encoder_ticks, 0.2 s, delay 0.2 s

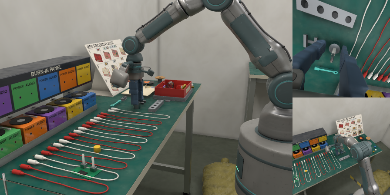R joints 5 33 91 2 57 -2, 615 -47 36, -1 3 -100, 8 100 3, 44. Torso joints 18. Base. Camera 272 995 382, 26 -92 -29, -96 -27 -1
2107,2424,3082,2068,2693,2030,44,18,0,0,2048

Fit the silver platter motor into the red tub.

2110,2431,3089,2068,2677,2027,44,18,0,0,2048
